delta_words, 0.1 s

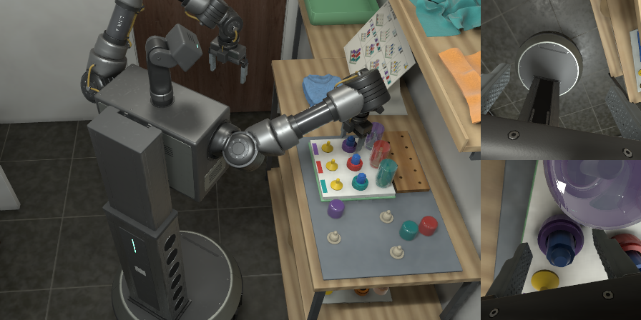R 429 1388 1269, 0 100 0, 57 0 -82, 70. L -16 1173 1376, 0 100 0, 85 0 -52, 110. Base. Camera 1458, 2 76 64, 100 -2 0

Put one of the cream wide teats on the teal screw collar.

R up 49 near 1 tipaway 0 L left 1 tipaway 0 B500500500
